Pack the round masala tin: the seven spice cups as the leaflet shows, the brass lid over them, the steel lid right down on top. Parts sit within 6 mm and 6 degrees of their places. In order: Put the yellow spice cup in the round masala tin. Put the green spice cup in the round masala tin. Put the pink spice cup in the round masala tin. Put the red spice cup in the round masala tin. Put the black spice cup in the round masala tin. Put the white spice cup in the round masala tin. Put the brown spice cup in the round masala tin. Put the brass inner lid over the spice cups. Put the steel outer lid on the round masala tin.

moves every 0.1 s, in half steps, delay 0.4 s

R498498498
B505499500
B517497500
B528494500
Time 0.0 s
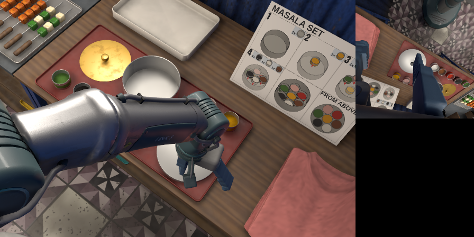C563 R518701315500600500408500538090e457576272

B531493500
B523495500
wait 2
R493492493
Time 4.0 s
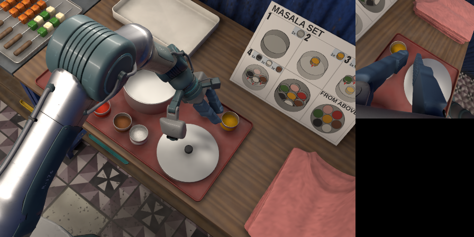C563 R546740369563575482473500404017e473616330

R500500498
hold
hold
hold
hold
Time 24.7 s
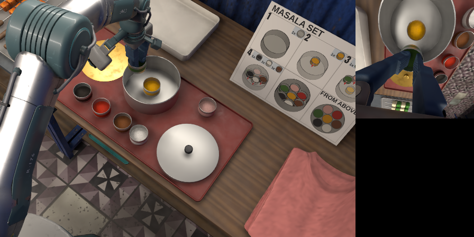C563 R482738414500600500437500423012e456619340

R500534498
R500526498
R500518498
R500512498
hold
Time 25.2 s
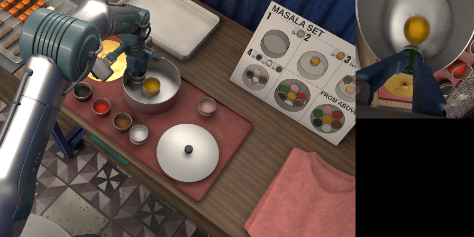C563 R482753414500600499437500423012e457628344

hold
hold
hold
R499500496500500502494
R499500496500500502494
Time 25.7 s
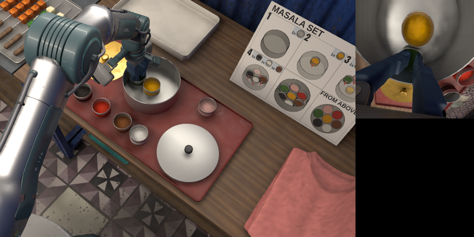C563 R482757414500600500437500423012e458630345

R500500498500500500494
R500498498
R500498498500500500495
hold
hold
hold
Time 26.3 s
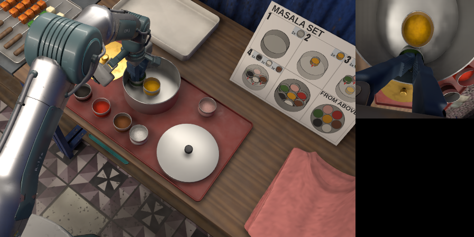C563 R482757414500600500437500422002e458630345

hold
hold
R500484498
R502464500
R506434499500502500500
R515418492500506500500
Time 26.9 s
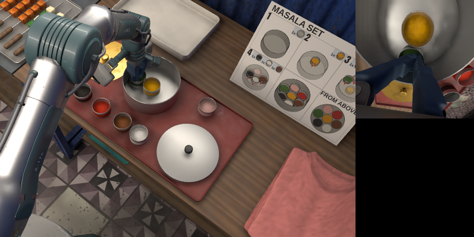C563 R482757414500600500437500422000e458630345

R547432479500518500500
R582460466500528500500
R599480461500534500500
R601486459500534500500
R599492459500534500500
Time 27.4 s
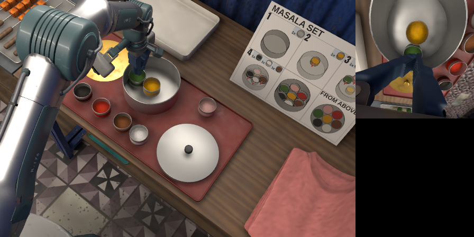C563 R487742413500600500432501427000e459621340

R599498461500532500500
R599504459498532500500
R599510459500534498500
R595522462500534498500
R586528465500530498500
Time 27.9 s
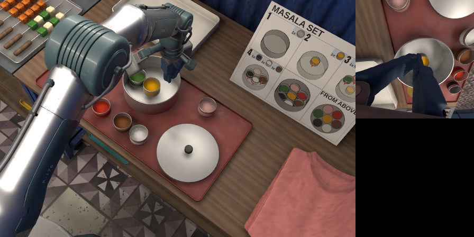C563 R514739402499600501413500452000e473622333

R561532475500524498500
R534528485500516498500
R511516494
R502502498
hold
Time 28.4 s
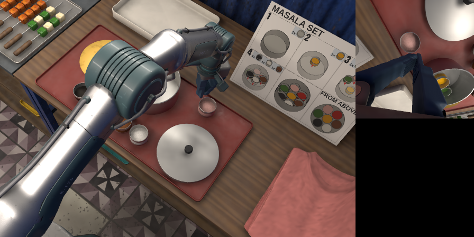C563 R538746393499600500402499479000e487632329

hold
hold
hold
R496496499
R494496499
hold
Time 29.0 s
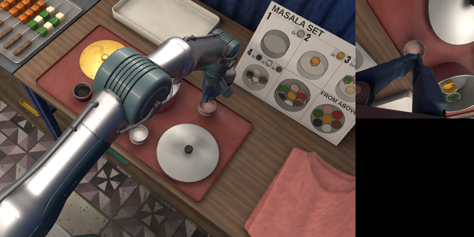C563 R540748393500600500402500482000e488634329

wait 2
R500504488
R501510480
R499522482
R497532490
R493534495
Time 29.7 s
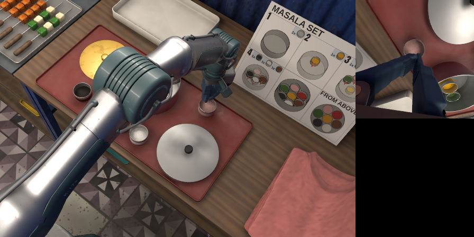C563 R540748393500600500402500481000e488634329

R493524497
R494514499
R494510499502500500515
hold
hold
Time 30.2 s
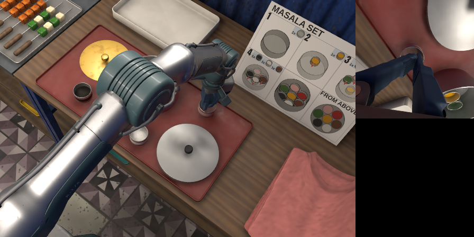C563 R540756389500600500402500481000e489637329

hold
hold
R498500498
hold
hold
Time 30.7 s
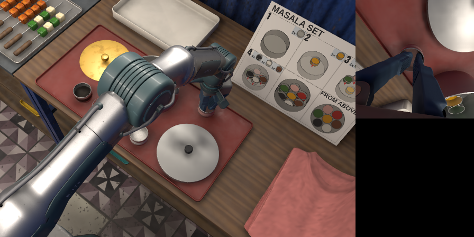C563 R540758389500600501402500482011e489637329

R498486498
R496468499498502500500
R489440506500508500500
R476420516500514500500
R457420526500516500500
R443432539500516500500
R432446548500516500500
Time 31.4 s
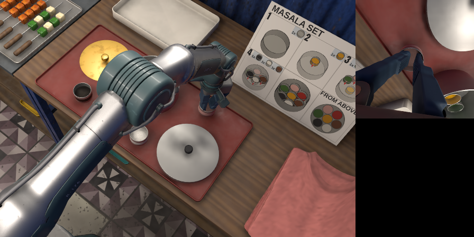C563 R539754389500600500401500483012e488633329

R427458551500516500500
R421470554500516500500
R419476556500516500500
R419486556500516500500
R421494556500516502500
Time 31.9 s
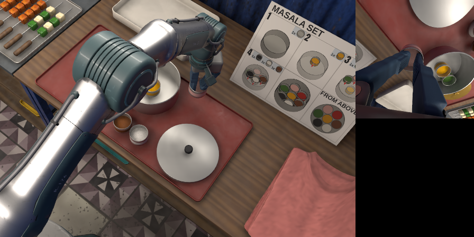C563 R526736400500600500400500498012e477623332

R423502556500516502500
R429508551500516500500
R445514536502512500500
R467514521502506500500
R485506508
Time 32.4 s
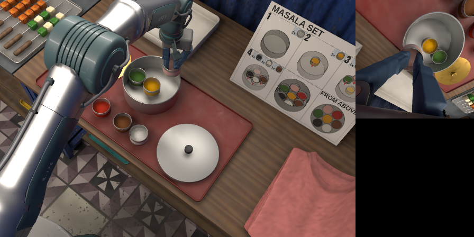C563 R507733414500600500401500512012e468624338

hold
R500496498
hold
hold
hold
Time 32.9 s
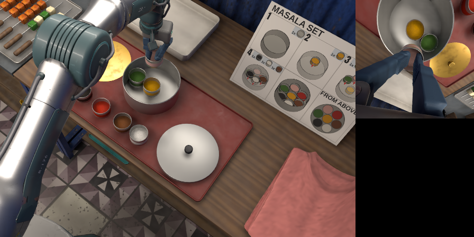C563 R494736423500600500402500521012e462629343

R502496498
hold
R501496496
hold
hold
hold
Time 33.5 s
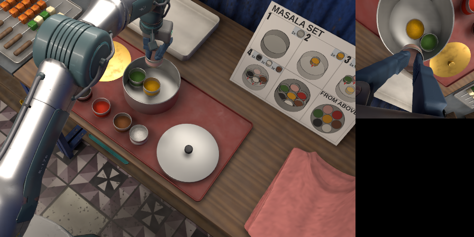C563 R495736423500600500402500521012e462629343

R500510498
R500526498
R499548496500502500500
R499562496
R500560498
R498548498
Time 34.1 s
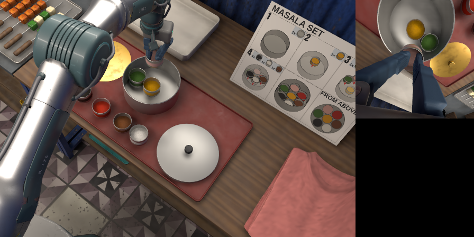C563 R495738423500600500402500521012e462631343

R497536496
R498526498
R500518498
R500512498
hold
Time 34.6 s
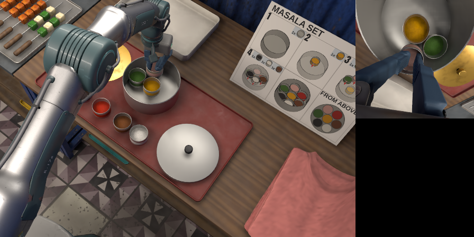C563 R495753423500600500402500522012e463640346

hold
hold
hold
R499500496500500500494
R499500496500500500494
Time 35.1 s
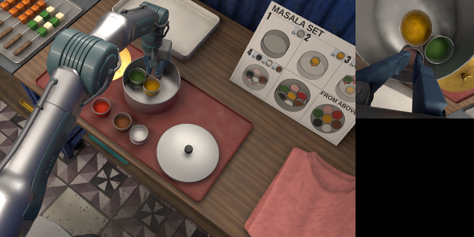C563 R495757423500600500402500522012e464642347

R498498498500500502495
hold
hold
hold
hold
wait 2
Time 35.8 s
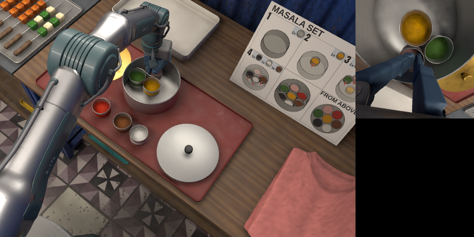C563 R495757423500600500402500522003e464642347

R501486496
R503470495
R502440498
R495422493500502500500
R472430474500514500500
R449452453500528500500
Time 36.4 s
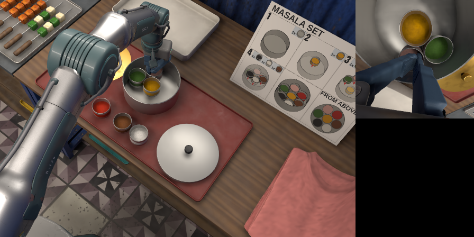C563 R495756423500600500402500522000e464640346

R433470441500534500500
R430482435498534500500
R430492435498534500500
R430498435498534500500
R428504436498534500500
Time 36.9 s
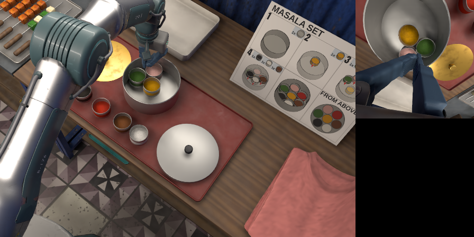C563 R488740416500600501406500535000e458620340

R430512435500534500500
R434522439500534500500
R442530446498532502500
R460532463498522502500
R479526479500514500500
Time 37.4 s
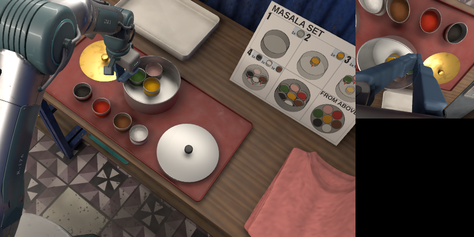C563 R468740399501600500423500564000e448606334

R491514491500508500500
R497502494
hold
hold
R493504491
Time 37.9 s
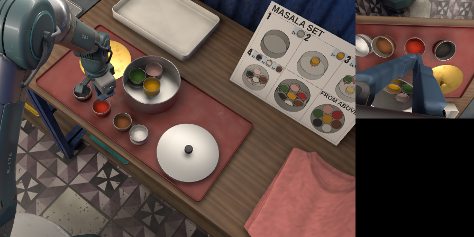C563 R457748389500600500439500579000e444605334

R486512486
R486524490
R493532495
R496532499
R498524500
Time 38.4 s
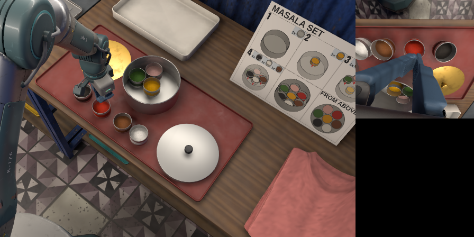C563 R456749388500600500439500579000e444606335

R498516500
R498510500502500500515
hold
R500500498
hold
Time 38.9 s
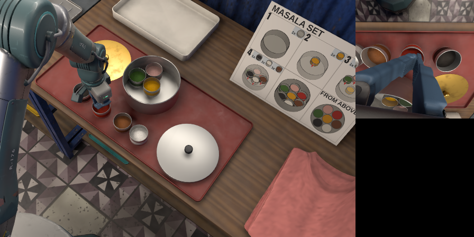C563 R454757387500600500439500579000e444611338

hold
hold
R501484496
R502462498
R510432503
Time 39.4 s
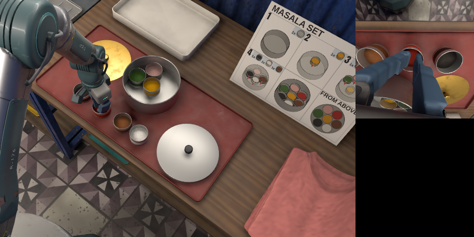C563 R454758388500600500439500579012e444611339

R522410509500502500500
R541408518500504500500
R561420530500504500500
R578438537
R587456542498504500500
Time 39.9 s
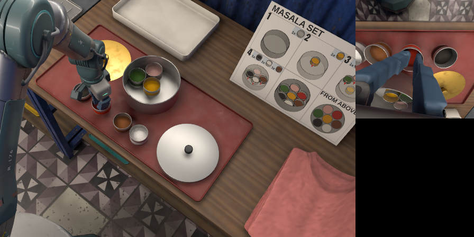C563 R456748388500600501439500580012e444603333

R591472545
R594484547500504500500
R596494547
R593504545502502500500
R591514545502504498500
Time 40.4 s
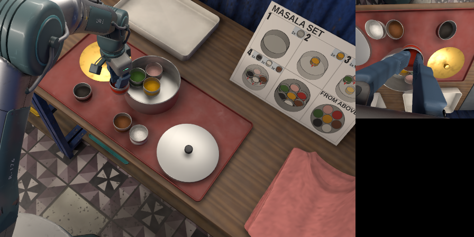C563 R472731397500600500442500581012e450602330

R587522542502504498500
R563524531
R539520519
R516508510
hold
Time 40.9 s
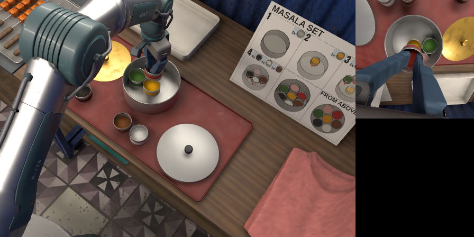C563 R500732411500600499445500583012e466621337

R498498498
hold
hold
hold
R498496498
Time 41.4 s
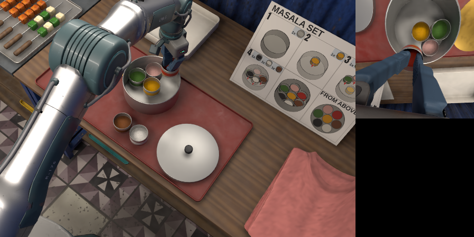C563 R508736415500600500445500584012e469628339

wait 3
R496510499
R496526499
R496548499
R498560500
R500560498
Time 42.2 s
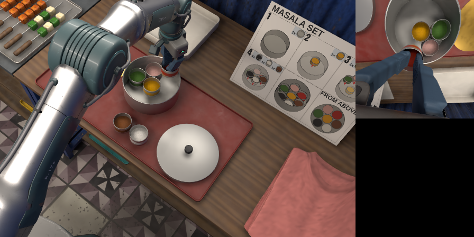C563 R508737415500600500445500584012e469628339

R500550498
R499536496
R497526496
R498516498
R498510498
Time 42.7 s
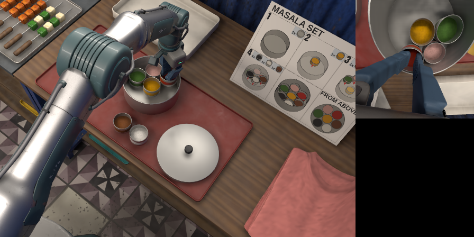C563 R508752415500600500445500584012e471638342

R498504498
hold
hold
R500500498500502500494
R500500498500502500494
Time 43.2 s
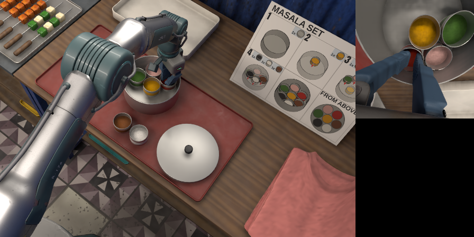C563 R508757415500600500445500584012e471641343

R498500498500500500494
R498500498502500500495
hold
hold
hold
hold
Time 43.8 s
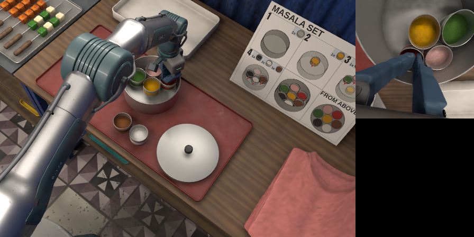C563 R508757415500600500446500584002e471641343

R499486494
R499468494
R499440496
R491422495
R458434488498498500500
R421460483
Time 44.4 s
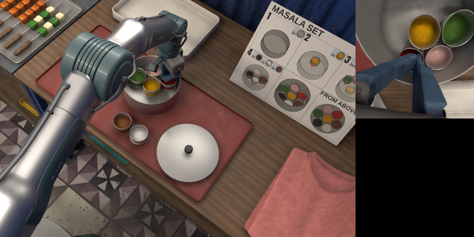C563 R508756415500600500446500584000e471638342

R400482482
R398490481
R398496481500498502500
R400498480
R400500480
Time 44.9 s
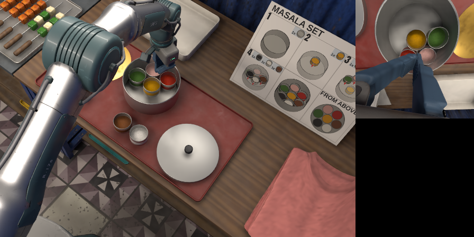C563 R499742413500600500445500584000e465625340

R400502480
R400506480498498500500
R400510480
R404516480500498502500
R412520480
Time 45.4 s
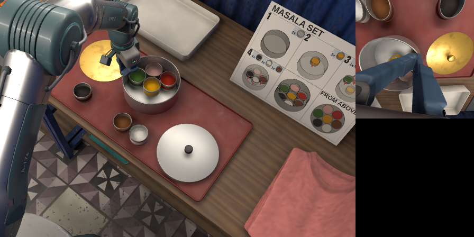C563 R472741408500600501444500583000e451614338

R435520485
R460518492
R483510494
hold
hold
